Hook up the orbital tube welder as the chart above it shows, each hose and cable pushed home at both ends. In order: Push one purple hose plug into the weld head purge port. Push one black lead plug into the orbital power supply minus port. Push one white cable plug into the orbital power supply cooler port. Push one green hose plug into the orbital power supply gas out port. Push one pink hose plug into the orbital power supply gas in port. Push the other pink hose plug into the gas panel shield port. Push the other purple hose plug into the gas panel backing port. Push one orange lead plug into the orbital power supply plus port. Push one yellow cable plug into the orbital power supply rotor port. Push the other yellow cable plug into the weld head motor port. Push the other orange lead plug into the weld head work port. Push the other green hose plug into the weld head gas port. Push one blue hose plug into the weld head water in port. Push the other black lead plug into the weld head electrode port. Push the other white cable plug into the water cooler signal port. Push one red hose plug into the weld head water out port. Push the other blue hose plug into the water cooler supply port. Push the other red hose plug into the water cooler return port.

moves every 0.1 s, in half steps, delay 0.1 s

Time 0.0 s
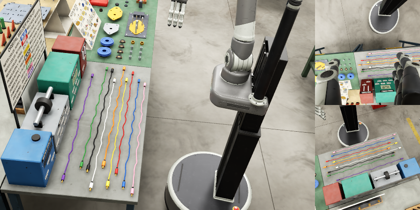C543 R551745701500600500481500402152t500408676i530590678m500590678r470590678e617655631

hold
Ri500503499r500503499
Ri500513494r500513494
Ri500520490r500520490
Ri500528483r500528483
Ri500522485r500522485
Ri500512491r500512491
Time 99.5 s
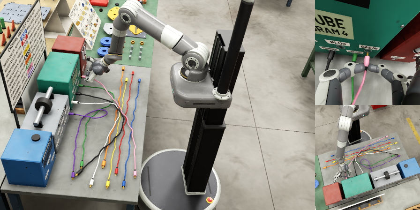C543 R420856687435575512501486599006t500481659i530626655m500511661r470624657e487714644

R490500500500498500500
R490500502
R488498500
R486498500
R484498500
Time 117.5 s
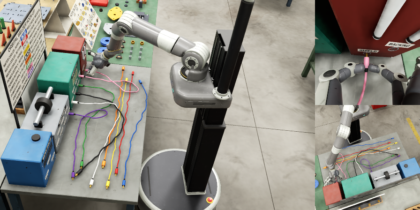C543 R419867718440578516507486599006t500481659i530627655m500511661r470626656e484734651

R490500500
R488498500
R486498500
hold
hold
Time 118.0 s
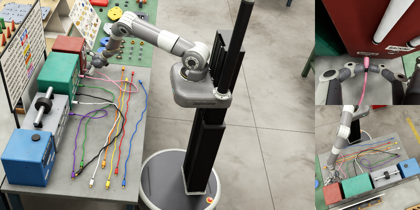C543 R417867718440578516507486599006t500481659i530627655m500511661r470626656e484735651

hold
R490500500
hold
R488498500
R486498500
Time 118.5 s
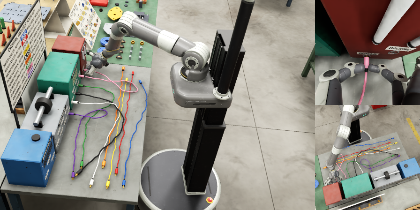C543 R417867718440578516507486599006t500481659i530627655m500511661r470626656e484735651

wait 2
Rt500509495m500485491
R492500498t500500501m500499500
R496500498t500498500m500501500
R502502498500500502500t500497500m500503500
R514504498500500506500t500496500m500504500
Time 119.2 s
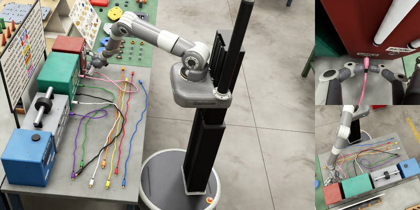C543 R416867718440578516507486599007t500481659i530627655m500511661r470626656e484735651

R524506498500498508500m500504500
R524506500500498506500t500499500m500503500
R518504500500500504500t500501499i500499501m500503499r500499501
R510502498t500502499
R504500498500500502500i500498502
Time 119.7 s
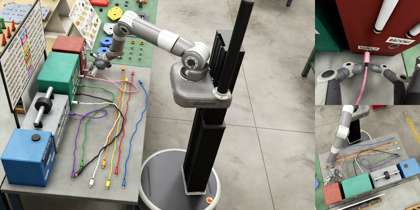C543 R421868717436575515507486599015t500478658i530627655m500517661r470626656e485735653

R500500500t500502500
hold
Rt500504500m500496500
Rt500505500m500495500
Rm500495500
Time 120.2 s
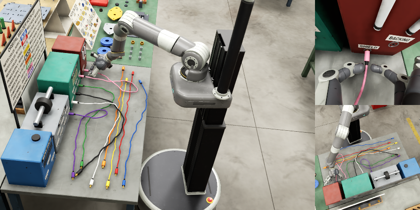C543 R422868717435574515507486599013t500480658i530625657m500517660r470625656e485735654

Rt500504500m500495500
Rt500504500m500495500
Rt500504500m500495500
Rt500504500m500495500
Rt500505499m500494499
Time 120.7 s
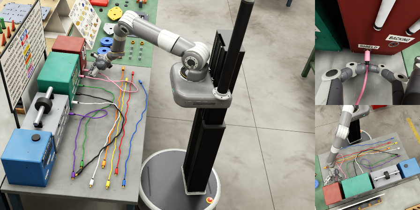C543 R422868717435575515507486599001t500486658i530625657m500511661r470625656e485735654

Rt500501499m500498499
Rt500508495i500496503m500487492r500497502
Rt500514491i500493506m500478485r500494505
Rt500519487i500493506m500471478r500493506
Ri500492506r500492506
Ri500492506r500492506
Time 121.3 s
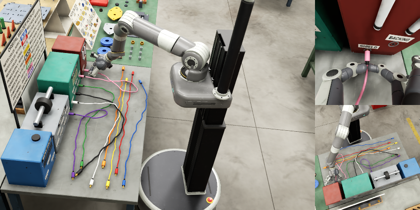C543 R422868717435574515507486599000t500486659i530619662m500510662r470620661e486735654

Ri500492506r500492506
Ri500492505r500492505
Ri500492505r500492505
R498498500i500492505r500492505
R498496500i500492505r500492505e496500492
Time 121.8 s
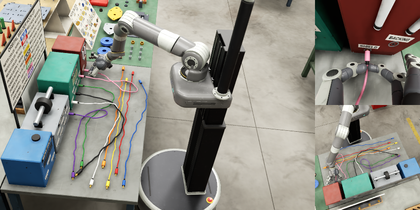C543 R422868717435574515507486599000t500487659i530607670m500510662r470608670e486735654

R494496498r500492505
R488496498
R484496500
R478496498r500499500
R472498498
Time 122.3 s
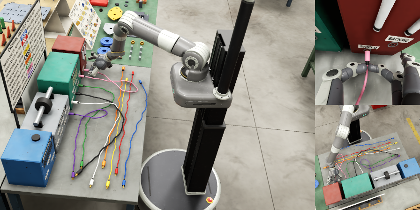C543 R422867717435575515507486599000t500487659i530599675m500510662r470598675e485735653

R468496496
R466496496r500498500
R470498496
Rm500471479r500497501
hold
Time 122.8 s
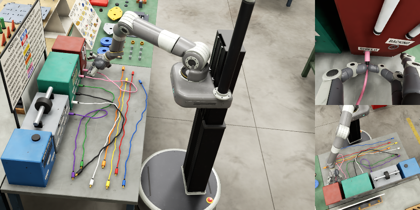C543 R420868717436575516508486599000t500487659i530599675m500510661r470596676e485736653

hold
Rt500515489i500502498m500475482r500503499
R472496496t500504494i500512493m500490491r500514493
R478492496t500490499i500520487m500509498r500521488
R488482494t500485501i500521485m500516500r500516490
R510462490t500483502i500515488m500519501r500516489
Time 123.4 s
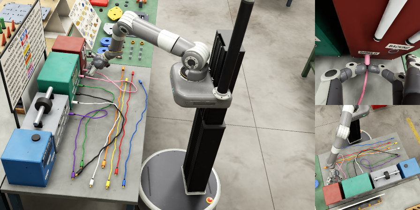C543 R417866717435574515507486599006t500483657i530613666m500513658r470610668e485735652

R524436486t500490501m500512502r500512490e504438480
R532430464t500496500m500504500e504424464
R536442434r500503497e504424454
R532460412500496502500m500499500r500503497e500438448
R526476400500492506500r500503497e498456452
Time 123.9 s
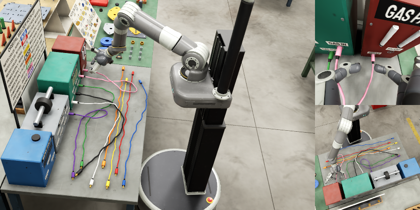C543 R425851706435574516507486599033t500471658i530624657m500527660r470620661e486719645

R520488396502486514500r500503497e498476466
R518494394504480520500r500503497e496496480
R518498394502478524500r500503497e496506496
R514500394502480526500r500503497e496516508
R514504396500480526500r500503497e494524512
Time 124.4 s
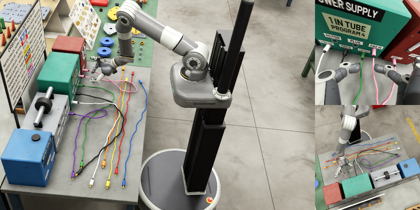C543 R430848677422562506495483598032t500471658i530625657m500527660r470617663e485712636

R514504396500480526500e494530518
R512504396498480524500e492532514
R512506396498480520500
R510508394498480516500r500506495
R510508394496482514500e490534500
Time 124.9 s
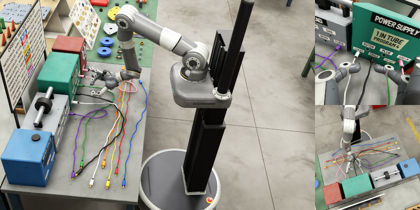C543 R433848648411545492481480596032t500471658i530625657m500527660r470615665e483719637

R510508394496482512500e486534488
R508508396498482510500r500505496e486530484
R508510396498482506500r500505496e488526480
R508510396498482504500r500505496e486520466
R508510396498482502500r500504496e486516456
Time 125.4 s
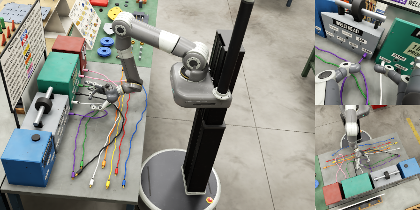C543 R435850618410537476467480592032t500471658i530625657m500527660r470621660e479727634

R508510396500482500500e488512452
R506510398500484496500e490506444
R506510398502484494500e492498434
R506512396504484492500e494490424
R506512396504484490500e498484420
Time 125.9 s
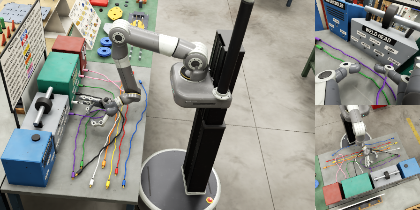C543 R437854589416539462452480586032t500471658i530625657m500527660r470624657e476729619

R504512396506482488500e504478418
R506512398506484488500e510476412
R506514396508484486500
R504514396510484484500
R502514398512482482500e528466410
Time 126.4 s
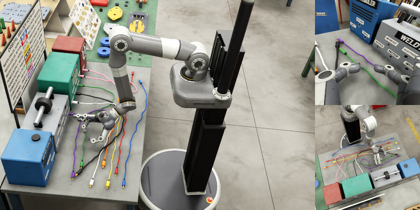C543 R439858559428551453437482576032t500471658i530625657m500527660r470624657e478725596

R504516398514482480500
R504518396518482480500
R504520400518482480500
R504520412518482482500e530486440
R504522428516482486500e524496450
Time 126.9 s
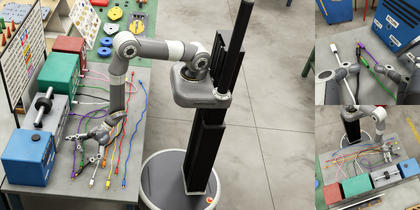C543 R440864531447569450422485561032t500471658i530625657m500527660r470624657e486718574

R502520452510488490500e512506470
R500516476504494496500
R500510492
hold
hold
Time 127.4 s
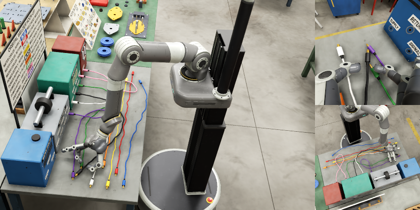C543 R441868522455575451417486554032t500471658i530625657m500527660r470624657e489719566

R500498500
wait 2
R490506490t500505500m500495500
R482512482500500498500
R480522478m500495500
R482526482500498500500t500503500m500495500
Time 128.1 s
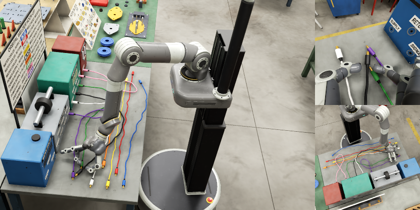C543 R439869520456575451417486554026t500474658i530625657m500523660r470624657e488721566

R488524490t500503500m500495500
R494518496t500503500m500495500
Rt500504500m500495500
R500506502m500495500
Rt500503500m500495500
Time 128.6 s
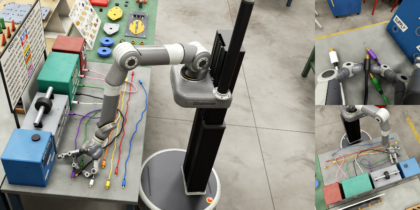C543 R436874517456575450416486553015t500478657i530625657m500516660r470624657e487727565

Rt500501499i500499501m500495497r500499501
Rt500507496i500494505m500486491r500495505
Rt500513492i500493506m500477484r500493506
Rt500515492i500492506m500476484r500493506
Rt500517491i500492506m500474483r500492506
